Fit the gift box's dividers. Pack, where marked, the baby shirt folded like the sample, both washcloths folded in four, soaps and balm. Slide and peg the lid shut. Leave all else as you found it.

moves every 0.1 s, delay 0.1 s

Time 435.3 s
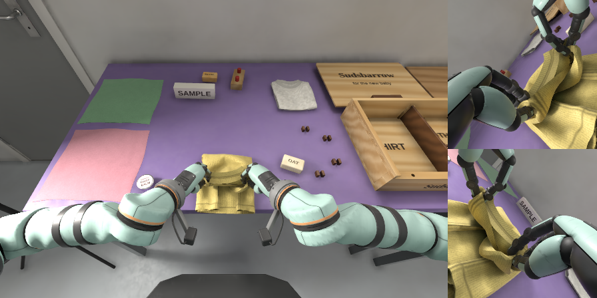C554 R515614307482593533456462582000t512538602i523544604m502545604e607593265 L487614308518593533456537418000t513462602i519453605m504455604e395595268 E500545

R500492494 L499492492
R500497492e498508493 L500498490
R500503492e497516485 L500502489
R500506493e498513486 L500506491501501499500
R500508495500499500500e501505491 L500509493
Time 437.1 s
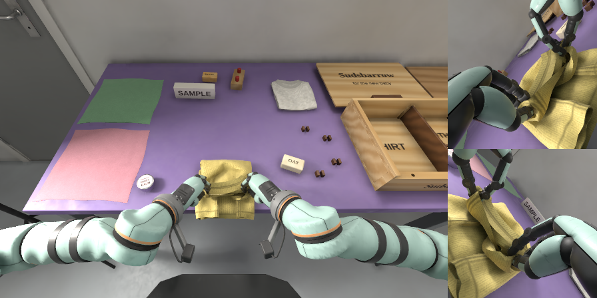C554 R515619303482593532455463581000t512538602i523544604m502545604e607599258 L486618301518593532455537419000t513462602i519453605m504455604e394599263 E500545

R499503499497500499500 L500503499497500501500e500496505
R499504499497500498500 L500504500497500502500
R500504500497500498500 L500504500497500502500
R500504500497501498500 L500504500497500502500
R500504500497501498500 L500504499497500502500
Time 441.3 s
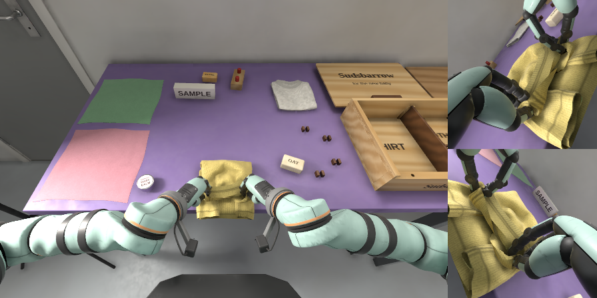C554 R515623303488597522453475585000t512538602i523544604m502545604e604599261 L486623302513596523453526416000t513462602i519453605m504455604e396598266 E500545

R500499502 L500500503
R500499504 L500499504
R500499506501500500500 L500499505
R500499507 L500500507
R500500508 L500500508
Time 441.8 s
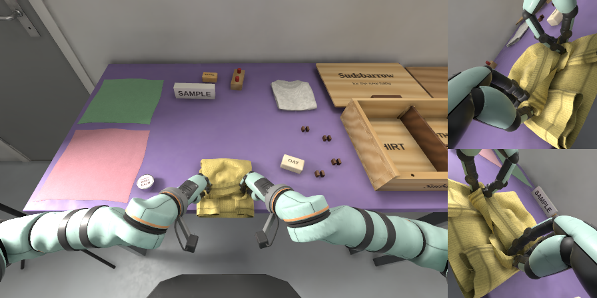C554 R515623306488597523453474584000t512538602i523544604m502545604e604599262 L486623304513596523453526416000t513462602i519453605m504455604e396597267 E500545

R500500508 L500499508
R500499508 L500499508
R500499508 L500500508
R500499507 L500500508499500500500
R500499506 L500500507
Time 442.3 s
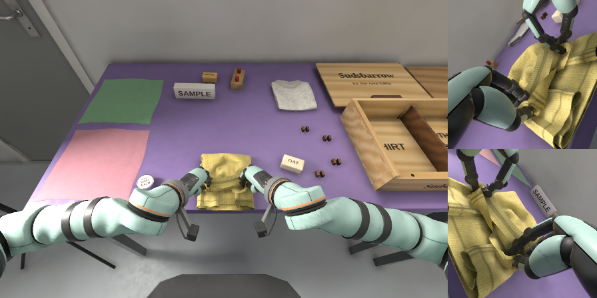C554 R515623310488597523453474584000t512538602i523544604m502545604e604598264 L486623309513596523453526416000t513462602i519453605m504455604e396596269 E500545

R500499506 L500500506
R500500505 L500499504
R500499503 L500499503
R500499501
hold
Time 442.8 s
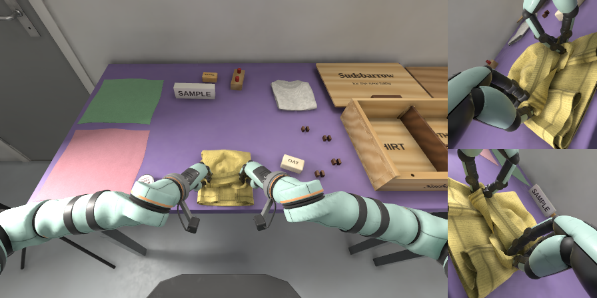C554 R515624313488597523453474585000t512538602i523544604m502545604e604597265 L486623311513597522453526416000t513462602i519453605m504455604e396594271 E500545

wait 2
R500499502 L500500502
R500499505 L500500504
R500499507 L500500506
R500499509 L499499509e501495506
R500499511 L499499510e501494507
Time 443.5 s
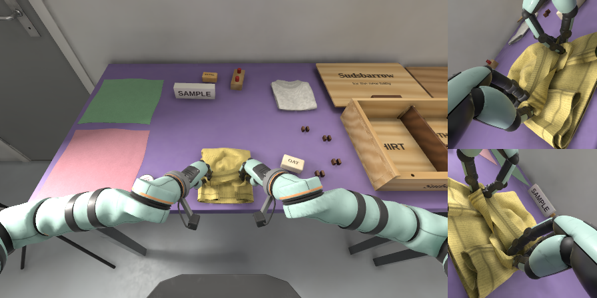C554 R515623315488597523453474584000t512538602i523544604m502545604e603596267 L486623314513597522453526415000t513462602i519453605m504455604e396593272 E500545

R500499512e499493508 L500500511e502495506
R500499512 L500500512e502495505
R500499512 L499499512e502496505
R500499512 L499499512501499501500e502496506
R500500512 L499499512e503496506
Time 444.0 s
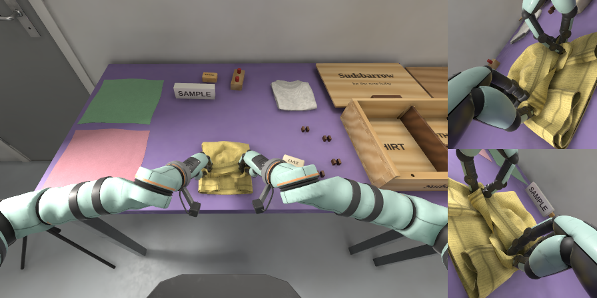C554 R515623322488597523453474584000t512538602i523544604m502545604e603593271 L486623320513597522453526415000t513462602i519453605m504455604e397591275 E500545

R500499512 L500499511500500500500
R500499512 L500500511
R500499512 L500500512
R500499512 L500499512
R499499511 L500499510
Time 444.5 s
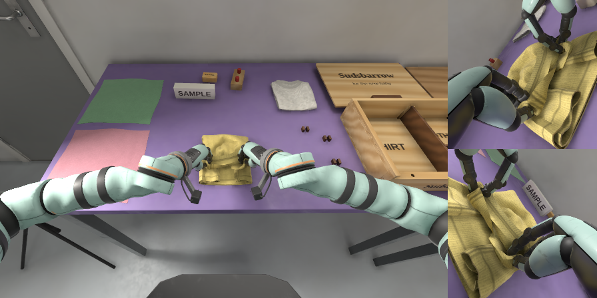C554 R515624329488597523453474585000t512538602i523544604m502545604e601591274 L486623327512597523453526415000t513462602i519453605m504455604e398589278 E500545

R499499509 L500500509
R500499507 L500500507
R500499505 L500499505
L500499502
hold
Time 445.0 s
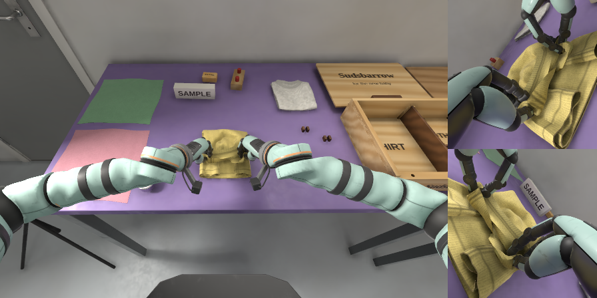C554 R515623333488597523453474585000t512538602i523544604m502545604e600590275 L486623331512597523453526415000t513462602i519453605m504455604e399588279 E500545

hold
hold
hold
R501496499503500502500 L500497498503500499500
R501493497505499504500 L500494497506500497500
R501492496506499504500 L500492496507500496500
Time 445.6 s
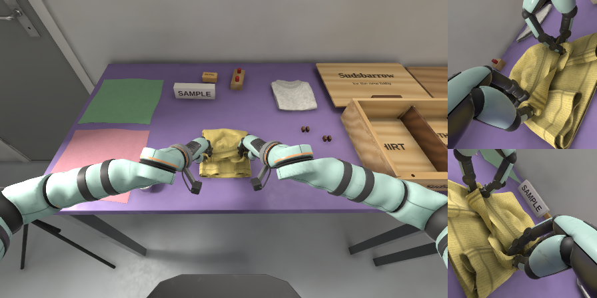C554 R515623333486596526454471584000t512538602i523544604m502545604e601591274 L486623331514596525454529416000t513462602i519453605m504455604e398588278 E500545

R501492496507500504500 L499492497507500496500
L499495498505501498500
hold
L500499499
hold
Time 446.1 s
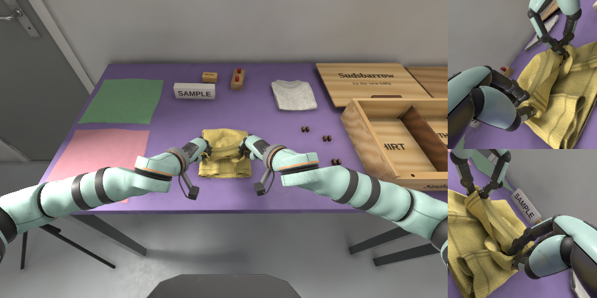C554 R515620333481593532455463581000t512538602i523544604m502545604e603593270 L486621331518593533454538419000t513462602i519454605m504455604e396590275 E500545

Lt503482491
Rt503511495i494492496m502497498 Lt502490495i498510495m500503498
Rt502495500i495504500m501506500 Lt500505501i498498499m500494500
Rt501484503i496512501m501512501 Lt500516503i499490501m500488501
Rt502481503i498513501m501512501 Lt500518503i499488501m500488501
Rt502483502i498512500 Lt500516502
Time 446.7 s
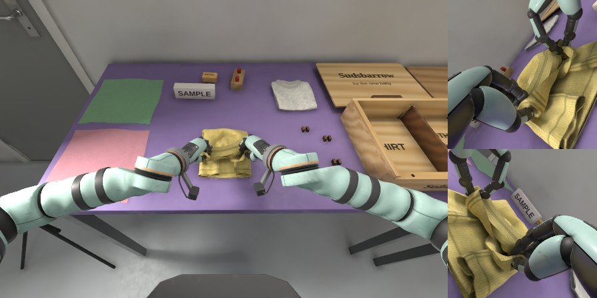C554 R515620333481593532455463581002t512534602i519548605m503550604e603593270 L486620331518593533454538419003t513466602i518451605m504450604e396590275 E500545

Rt501492500i499505500m500504500 Lt500507501i500496500
Rt500498500m500501500 Lt500502500m500499500
hold
R499498498499500499500 L500498498498500501500t500499500
R499498497496500497500t500501500m500499500 L501498497496500502500
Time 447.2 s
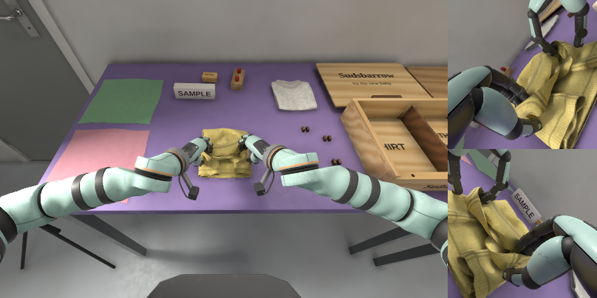C554 R515620332482593532455463581026t513520604i517558605m504559605e603593271 L486621331518593533454537419025t513480604i518442605m504442605e397590275 E500545

R499498496493499496500 L502498497494500503500
R499498495492499495500 L502498496492500505500
R498498494490500494500 L502498495490500506500
R497498493489500494500 L502498494489501506500e507485516
R498498493489499493500 L503497493488501506500
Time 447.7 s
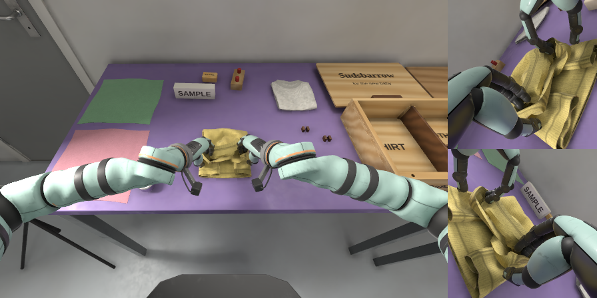C554 R515620330489597520452477585025t513520604i517558605m504558605e601589276 L487621329511597521452523415025t513480605i518442605m504442605e399587280 E500545

R498498492489499493500 L503498492489500506500
R498499488492500496500 L502499490492500504500
R499499485496500498500e499496504 L501499487495500502500
R500499484498500498500 L501498484497500502500
R500499484498500499500 L502499484497500502500
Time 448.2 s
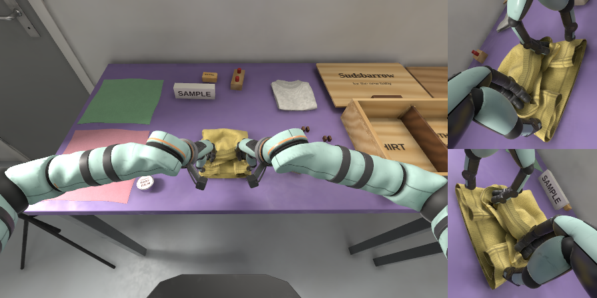C554 R514620323498600504450496586025t513520604i517558605m504558605e598584281 L488621322502600503451504413025t513479605i518442605m504442605e402582285 E500545

R499499484498500499500 L501499485
R499499484498500499500 L501499485499500501500
R499499484 L501500484499500500500
R500500484 L500499484499500500500
R501499483 L499498484
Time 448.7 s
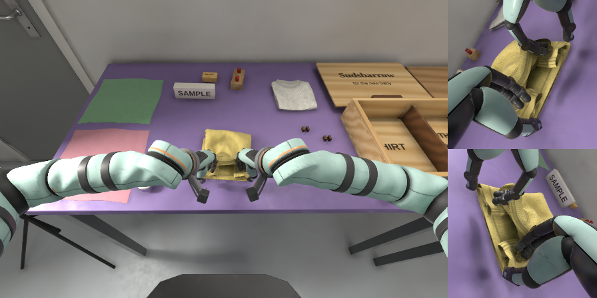C554 R514621316500600501450499587025t513520604i517558605m504558605e599585280 L488621315500600501450501413025t513479605i518442605m504442605e402583284 E500545

R501497484500499500500 L499496485500501500500
R503492488500497500500 L498492489500503500500
R505488492500496500500 L496488493500505500500
R506486495499495500500 L494486495500505500500
R506485496499495499500 L494485495500505500500
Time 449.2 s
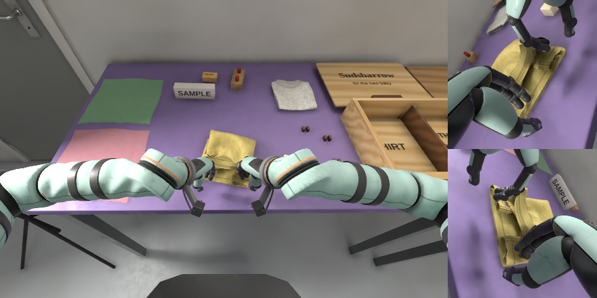C554 R516618309500600501446499584025t513520604i517558605m504558605e603583279 L487617308500600500446501416025t513479605i518442605m504442605e399581284 E500545

R505485495500495499500 L494485495499505500500
R506485495500495500500 L494486496499505500500
R505486495500495500500 L495486496500505500500
R505488496500495500500 L496488496500505500500
R504490497500496500500 L497490497500503500500
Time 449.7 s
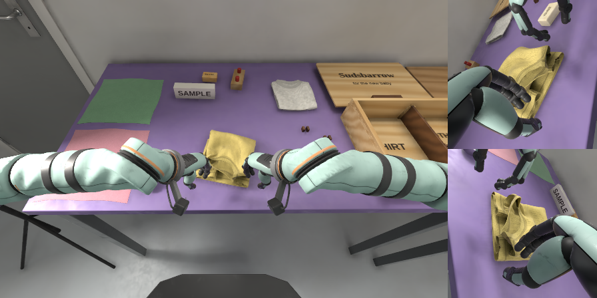C554 R519610307500600501438500578025t513520604i517558605m504558605e607576279 L483610306500600500438500421025t513479605i518442605m504442605e394575283 E500545

R502493497500498500500 L498492498500502500500
R501496498
L499498499
hold
hold
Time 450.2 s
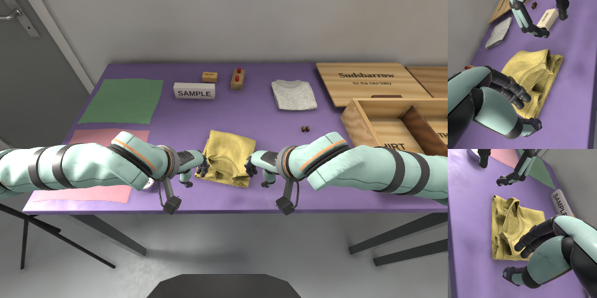C554 R520608306500600500436500577025t513520604i517558605m504558605e608575278 L483608306500600500436500423025t513479605i518442605m504442605e393573283 E500545

L501499502500502500500t500497500i500503500m500503500
L502498507500503500500t500495500i500506500m500505500
L502497511500505500500t500495500
L503497515501506500500t500497499i500502499m500501499
L503497518501507500500t501489497i499507498m500504499
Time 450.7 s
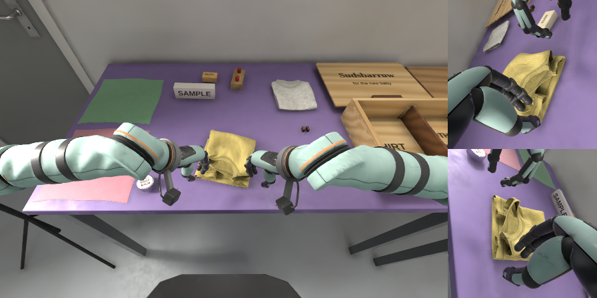C554 R520608306500600500436500577025t513520604i517558605m504558605e608575279 L484607311500600500431500428015t513475604i518447605m504446605e394572284 E500545

L504497519500508500500t500498500i500502500m500501500
R500498499 L504496520500509500500t501492498i499507499m500503500
L504496520501509500500t501487495i500509497m500505498
L504497520501508500500t499504501i500497501m500500501
L504497520500508500500
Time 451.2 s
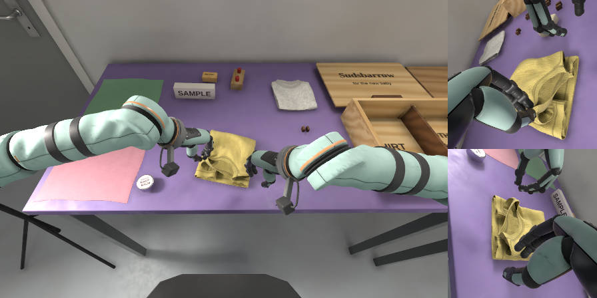C554 R520608306500600500436500577025t513520604i517558605m504558605e608575278 L486606321500600500421500439000t514464601i517455603m504450604e396570286 E500545

L504497520500508500500i500493502
L504498520501509500500m500499500
L504502518501508500500
L505507517500508500500
L505510516500508500500
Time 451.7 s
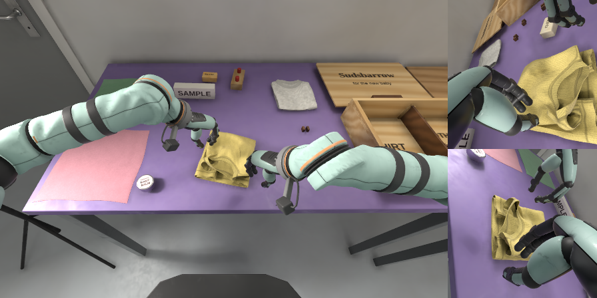C554 R520608306500600500436500577025t513520604i517558605m504558605e608575278 L488608334500600500411499454013t512474604i518448606m504448605e402570291 E500545

L505511515501507500500
L505511515501507500500
L504512514500506500500
L502515508500504500500
L501517500501502500500
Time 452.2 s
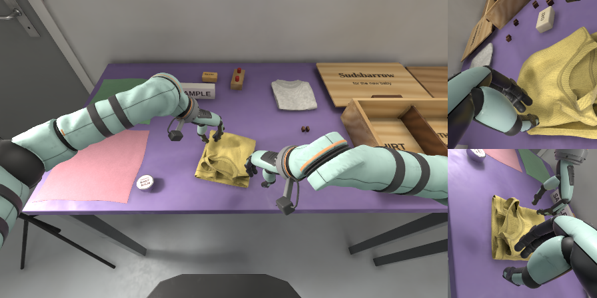C554 R520608306500600500436500577025t513520604i517558605m504558605e608575278 L491616341499600499406499465013t512474604i518448606m504448605e409575293 E500545

L499515492501501500500
L497511485
L496505481
L496501478
L496499477
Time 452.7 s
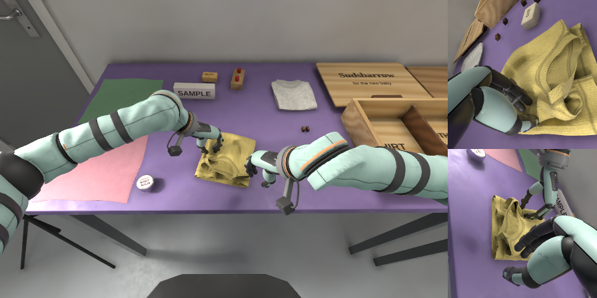C554 R520608306500600500436500577025t513520604i517558605m504558605e608575278 L490621334500600500406500466013t512474604i518448606m504448605e405578289 E500545

L496500478
L497500478
L496499478
L497499478
L497499478
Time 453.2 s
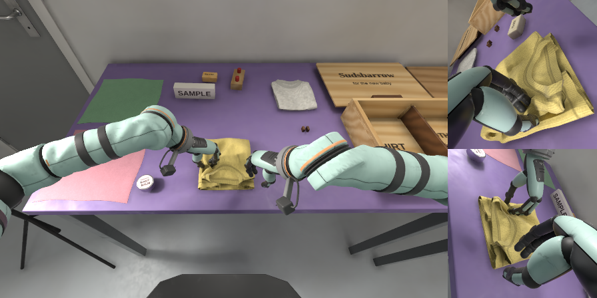C554 R520608306500600500436500577025t513520604i517558605m504558605e608575278 L487622322499600501406500466013t512474604i518448606m504448605e399579285 E500545

L497499477
L496498478
L495493483500498500500
L493487488500496500500
L492482492500494500500
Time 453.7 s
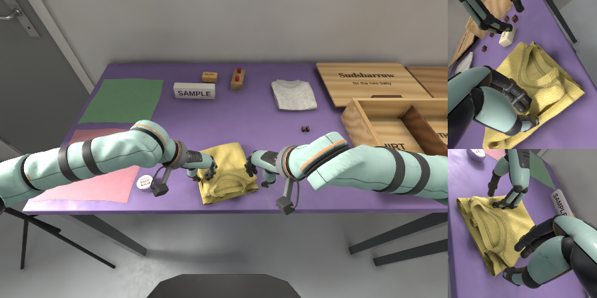C554 R520608306500600500436500577025t513520604i517558605m504558605e608575279 L485619312500600501407500463013t512474604i518448606m504448605e394578281 E500545

L492479495500493500500
L492479497499493500500
L491480499499493500500
L490482503500493500500
L489486508500493500500
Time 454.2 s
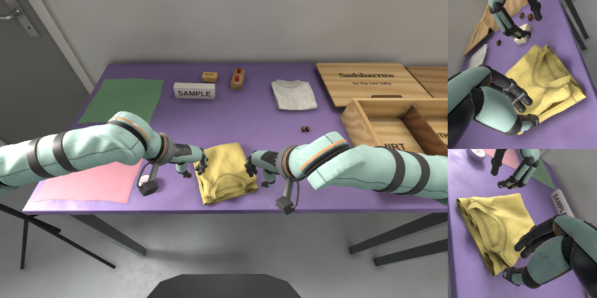C554 R520608306500600500436500577025t513520604i517558605m504558605e608575279 L480610312500600500412500452013t512474604i518448606m504448605e390572280 E500545

L489490513500494500500
L489492516500494500500
L488492516500494500500
L489492516500494500500
L490493515501495500500
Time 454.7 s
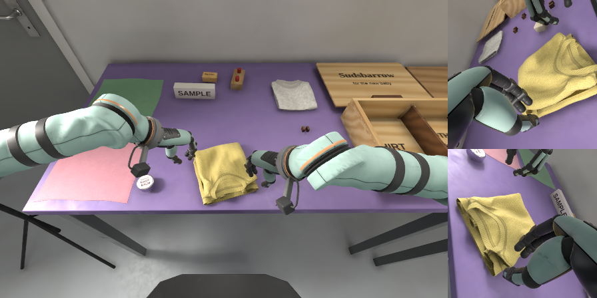C554 R520608306500600500436500577025t513520604i517558605m504558605e608575279 L474605321500600500420500441013t512474604i518448606m504448605e387566280 E500545

L491494513501495500500
L492495510500496500500
L495496506500498500500
hold
L499499500
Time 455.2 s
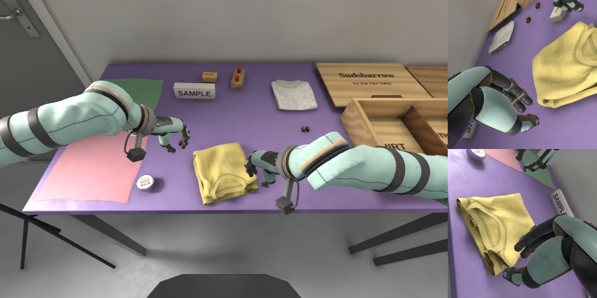C554 R520608306500600500436500577025t513520604i517558605m504558605e608575278 L470603326500600500423500436013t512474604i518448606m504448605e386565279 E500545

hold
hold
R499499503 L502499500500497500500t500502500i500498500m500497500
R497498508 L504500501500494500500t500506500i500494500m500493500
R495498514 L506502502500492500500m500494500
R494498518500499500500 L507503503500490501500
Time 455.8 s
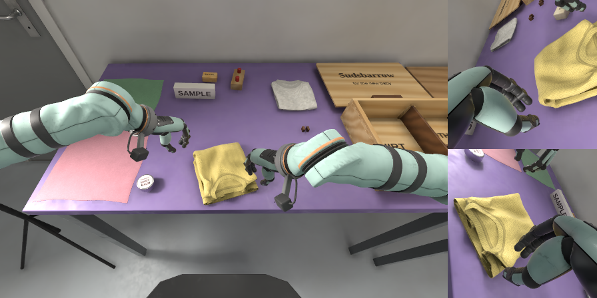C554 R519608309500600500436500577025t513520604i517558605m504558605e606575280 L471604327500600500427500432020t512477604i518444606m504444605e387566281 E500545

R493497520 L508503504501489500500
R493497522 L509504504501488500500
R492497523 L509504504500486500500
R492497523 L509504504500486500500
R492497523 L509504504501487500500
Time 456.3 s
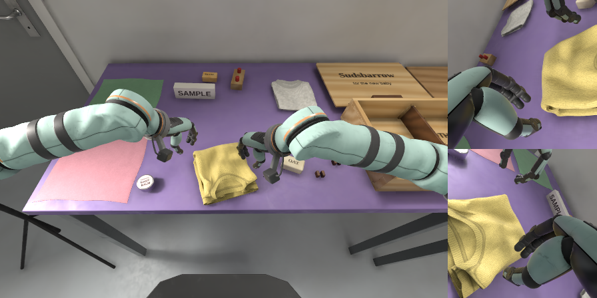C554 R515607321500600500435500576025t513520604i517558605m504558605e601574285 L476607329500600500445500416025t512480604i518442606m504442605e394569285 E500545

R493498524 L509503504501487500500
R492500523 L509504504500487500500
R492504521 L509505504500487500500
R492510518 L509507504500487500500
R492515515 L509510504500487500500
